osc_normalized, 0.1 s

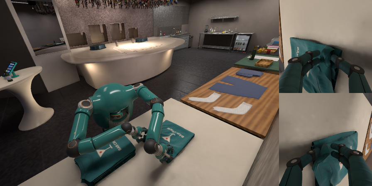R 406 87 48, -12 60 -79, -18 77 62, 27, tips 0 -22 145, 12 21 146, -12 21 146. L 615 134 48, -5 60 -80, 21 -78 -59, 27, tips 0 22 145, 12 -21 147, -12 -21 146. Base. Camera 990 -242 788, -77 41 -48, 50 86 -6

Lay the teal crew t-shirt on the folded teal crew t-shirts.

[0.008, -0.049, 0.037, -0.041, -0.007, -0.001, 0.48, 0.000, -0.032, 0.000, 0.000, 0.031, 0.000, 0.000, 0.027, 0.000, 0.013, -0.051, 0.037, -0.025, -0.012, -0.001, 0.50, 0.000, 0.026, 0.000, 0.000, -0.026, 0.000, 0.000, -0.027, 0.001, 0.000, 0.000, 0.000]
